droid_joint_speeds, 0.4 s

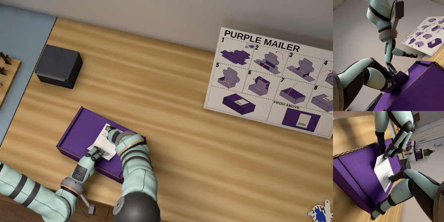R joints 98 25 -135 67 24 9 53, 598 -68 93, 41 -14 -90, 12 99 -10, 81, tips 13 -11 103, 17 88 105, 4 90 105. L joints 68 16 -105 84 122 108 -92, 522 -18 103, 77 -4 -64, -64 4 -77, 0, tips 13 -33 104, 18 -40 105, 5 -41 105. Torso joints 320. Base. Camera 236 -365 1346, 36 16 -92, 38 -92 -1

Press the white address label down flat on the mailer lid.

[-0.01, -0.06, -0.04, -0.11, -0.01, 0.08, 0.02, 0.00, 0.000, 0.000, 0.000, 0.003, 0.004, -0.002, 0.000, 0.000, 0.000, 0.00, 0.00, 0.00, -0.01, 0.01, -0.01, 0.01, 1.00, -0.006, 0.040, 0.014, 0.003, -0.032, 0.012, 0.004, -0.021, 0.008, 0.000, 0.000, 0.000, 0.000]
